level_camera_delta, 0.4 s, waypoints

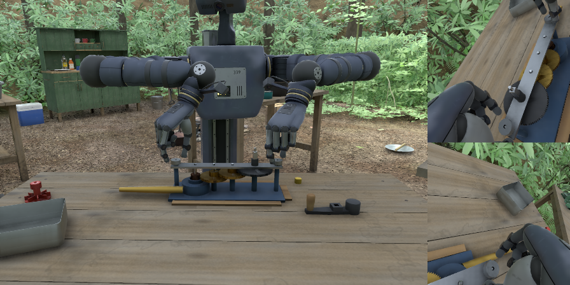R -101 255 784, 0 100 0, -76 0 -65, 23, tips 15 20 124, 16 73 125, 6 43 74, -10 40 66, -22 39 60. L 159 255 772, 0 100 1, 65 -1 76, 24, tips 15 -20 124, 15 -74 126, 7 -43 74, -10 -40 66, -21 -39 59. Base. Camera 360, 0 27 96, 100 1 0

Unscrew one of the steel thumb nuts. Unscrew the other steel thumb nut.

R500510500499500500477t500511500i500487500m500500499r500500500l500500500 L500510500500500500476t500488500i500513499m500500500r500500500l500500500 B500500500
